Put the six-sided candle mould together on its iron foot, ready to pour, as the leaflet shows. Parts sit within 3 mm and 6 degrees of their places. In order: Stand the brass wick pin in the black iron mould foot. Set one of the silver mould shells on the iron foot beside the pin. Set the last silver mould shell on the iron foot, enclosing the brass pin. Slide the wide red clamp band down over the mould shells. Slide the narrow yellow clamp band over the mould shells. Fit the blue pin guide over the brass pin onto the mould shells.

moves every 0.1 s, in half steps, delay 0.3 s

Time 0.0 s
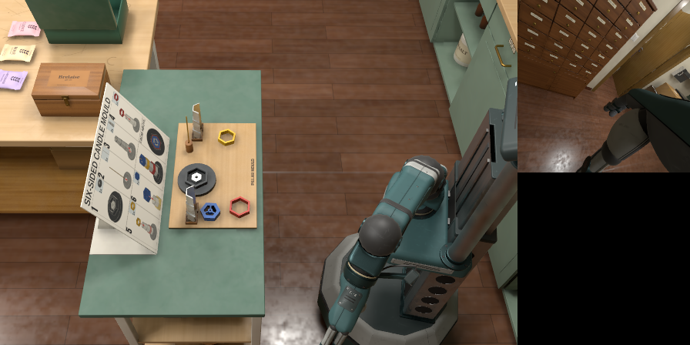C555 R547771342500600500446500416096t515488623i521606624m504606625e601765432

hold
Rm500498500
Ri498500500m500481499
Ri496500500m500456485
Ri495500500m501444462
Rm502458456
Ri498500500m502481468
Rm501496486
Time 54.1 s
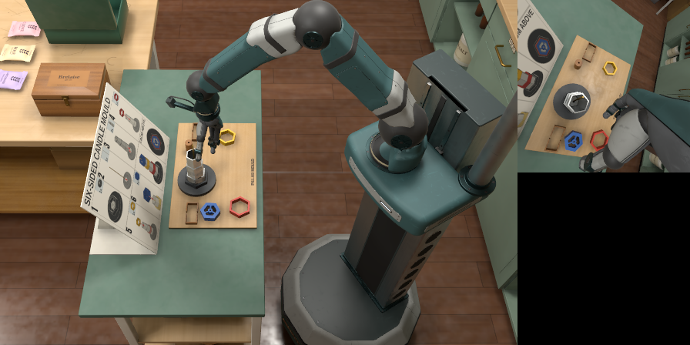C555 R469805475489580441526560576049t516503625i515591626m506544574e533685470

R522532482509442522500
R524538481511442521500
R527540482513440522500
R527540482515442521500
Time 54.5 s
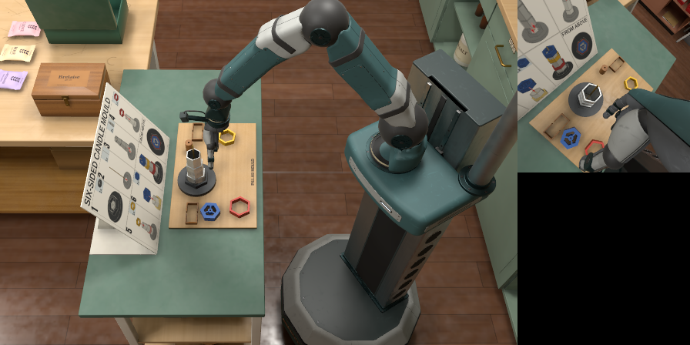C555 R473810472500582442483557580049t516503625i515591626m506544574e536682468

R529540481517442521500
R528540479520442521500
R527540478521442521500
R527540478523444520500
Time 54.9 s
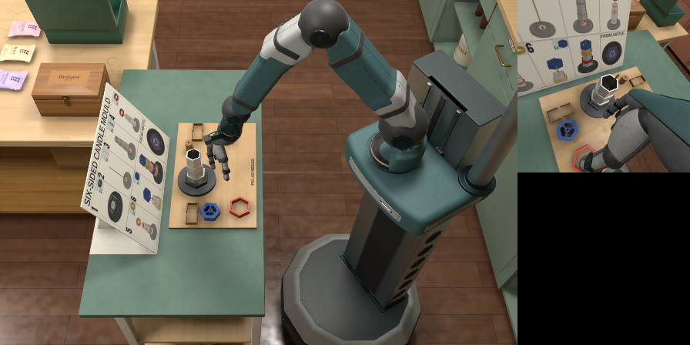C555 R479819469510588454442543569049t516503625i515591626m506544574e534683467

R528540479523446520500
R529538479526446521500
R529538477528446520500
R527538478528448520500
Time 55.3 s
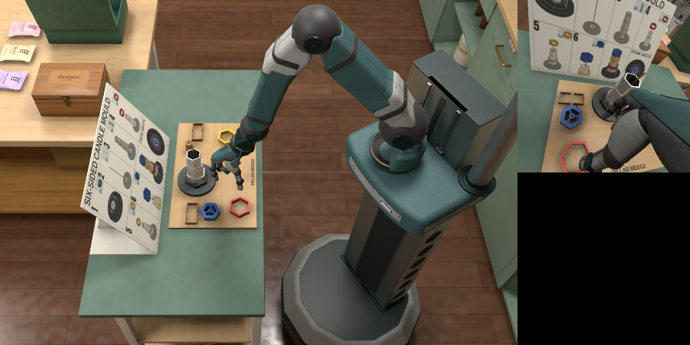C555 R484827465512596474414523545049t516503625i515591626m506544574e530687466

R525536479527454518500
R521528483520466513500
R514518488513478509500
R508508494507488505500
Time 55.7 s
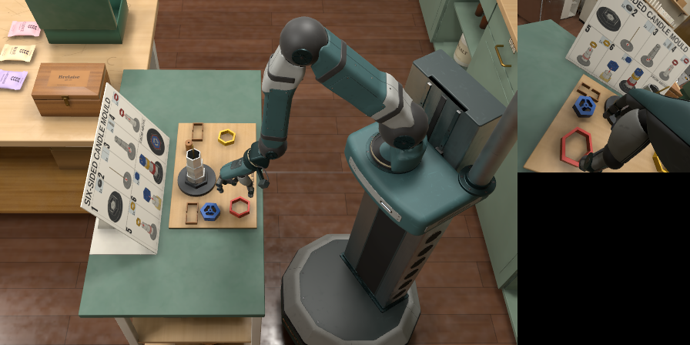C555 R490835462504600497401505513049t516503625i515591626m506544574e524693463

hold
hold
hold
R498520501502498499500
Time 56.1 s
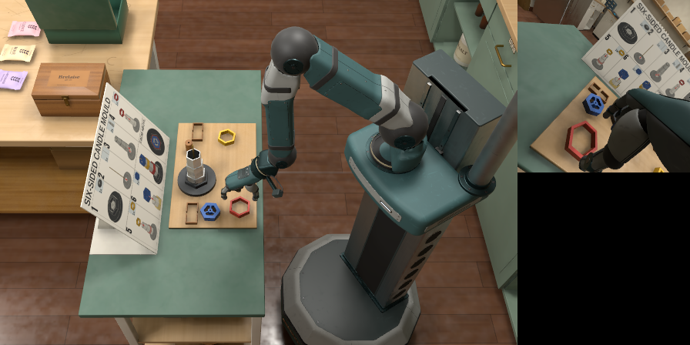C555 R491837461500600504400500502049t516503625i515591626m506544574e521696462

R498538501502496499500i500501500
R500542500t500504500i500497500m500500499
R501536502503498501500t500502500i500498500m500500501
R501532502t500503500i500497500m500500499
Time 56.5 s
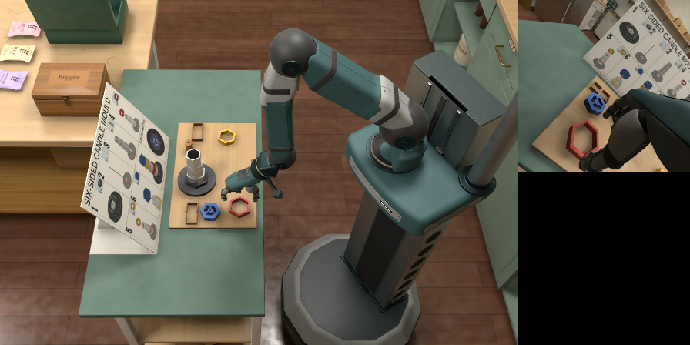C555 R491841461500600505400500501049t516503625i515591626m506544574e519700462

R500528500500500500500t500499500i500501500m500500501
R500516500t500503500i500497500m500500499
R500506500t500499500i499500500m500500501
hold
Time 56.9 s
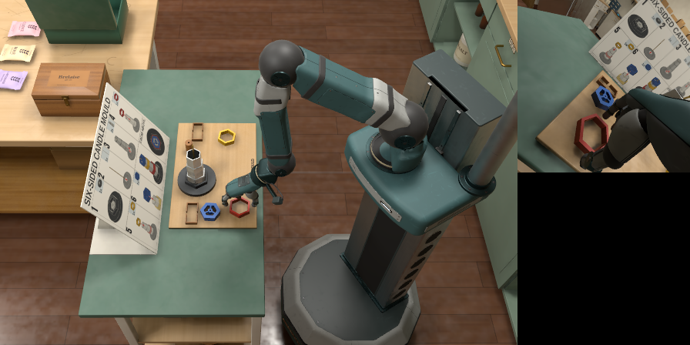C555 R491848461500600506400500500046t516506625i515589626m506544574e514707462

Rt500504500i500496500
Rt499504500i500497500
Ri500497500
Rt500503500i500497500
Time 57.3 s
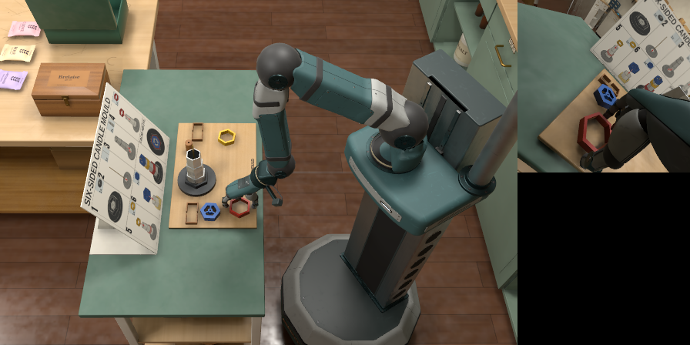C555 R491849461500600505400500500045t516506625i515587626m506544575e514708463

Rt500503500i500497500
Rt500503500i500496500
Rt500499500i500501500
Rt500502500i500497500m500500499
Rt500503500m500500497
R500500500496506500500
R501500502492512502500t501504500i501497500m500500497
R502500504487518502500m500500497
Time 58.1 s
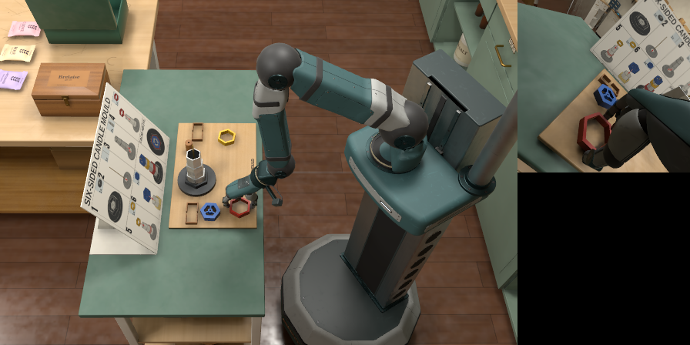C555 R491849461500600505400500500037t515511625i515582626m506544574e514708463

R502502504483524502500m500500497
R502502504480528501500t500503500i500496500
R502500504479530504500
R502500504480530505500
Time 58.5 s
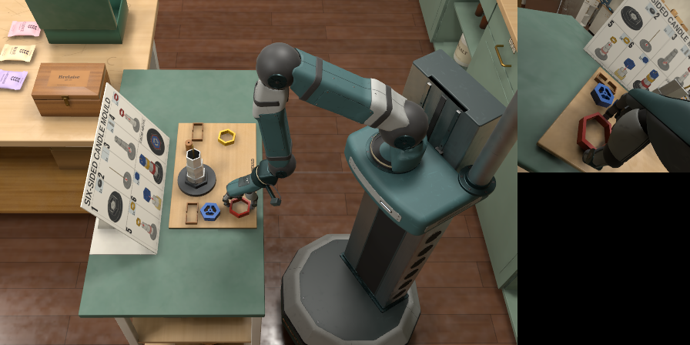C555 R492849461499600497401500512037t515511625i515582626m506544570e514709464

R503502505479530506500
R504502504479530508500
R504502504479530508500
R504502503480528510500
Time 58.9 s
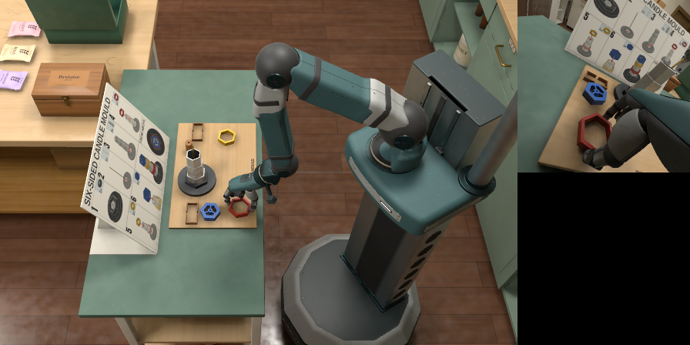C555 R492849461494598483406500533037t515511625i515582626m506544569e513710465

R504502503479528511500
R504502503479528513500
R506502504479526515500
R505502502479524517500
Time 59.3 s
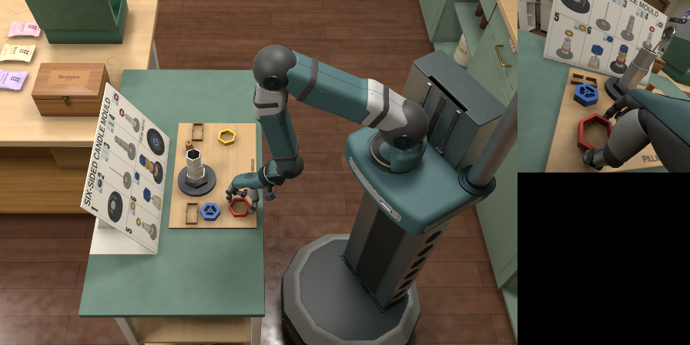C555 R492849461482594471415500552037t515511625i515582626m506544569e511714467

R505504502478524518500
R505504502479524520500
R505504502479522521500
R505504502479520521500
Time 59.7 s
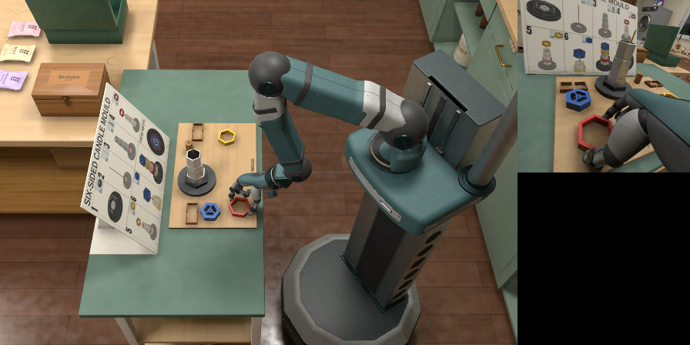C555 R492849461466586462426500567037t515511625i515582626m506544569e509721468

R505504502483516520500
R503502501487512515500
R501502502492508511500
R500502500495504507500
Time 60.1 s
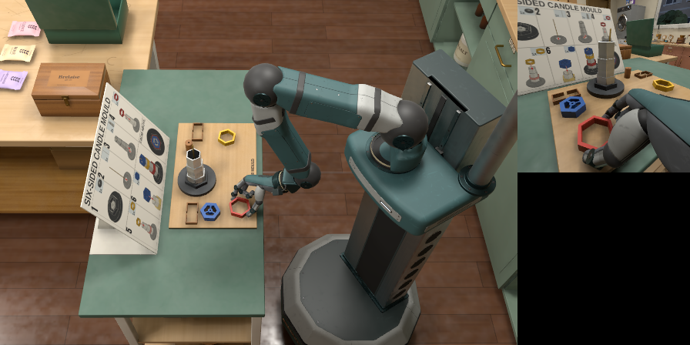C555 R493849461448574456436500577037t515511625i515582626m506544569e506731469

hold
R500500500
hold
hold
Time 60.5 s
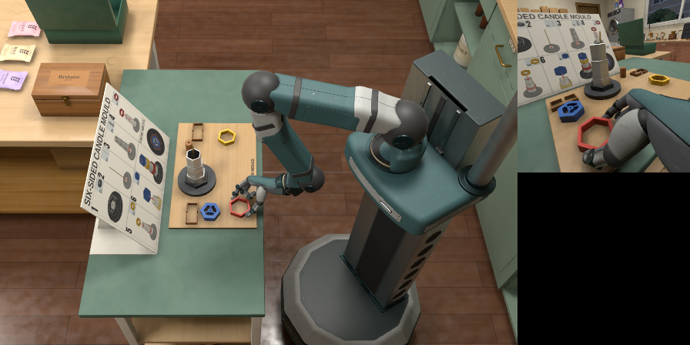C555 R493849461443569455438500579037t515511625i515582626m506544569e506735469

hold
R500498500504496496500t501508499i500493499m500500499
R498492501509494491500t501509499i500492499m500500497
R495462503508494489500t501510499i500491499
R488430504t501510499i501490499m500500497
R472408512503500496500m500500497
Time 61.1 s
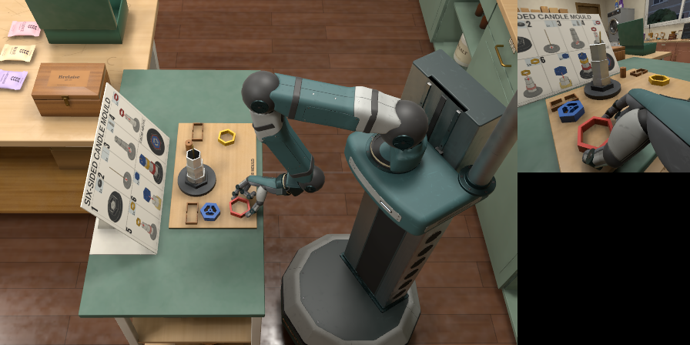C555 R493849462445571456437500578036t515512624i515582626m506544568e506733469

R457404521502504499500m500501498
R448402526
R446402527500506500500
R447402529
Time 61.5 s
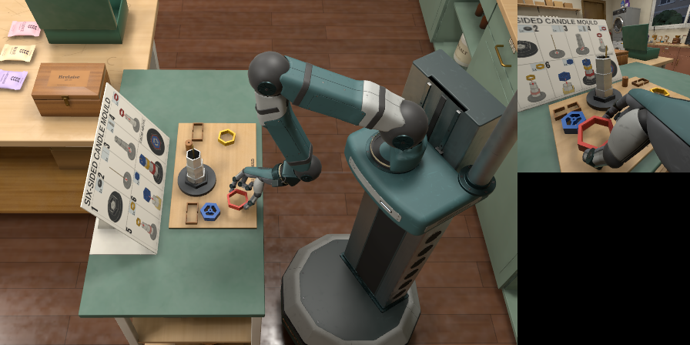C555 R489835464449575457436500577036t516512624i515581625m506544564e514710469

R447402529500504500500
R443406533500506500500
R439416539500506500500
R435446553500508500500
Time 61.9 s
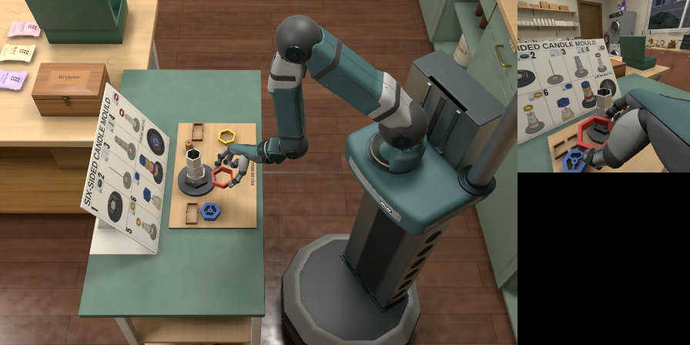C555 R478815469447575459439500579036t516512624i515581625m506545564e530687469

R431480564500510500500
R445520556500510500500
R465546538
R486552521
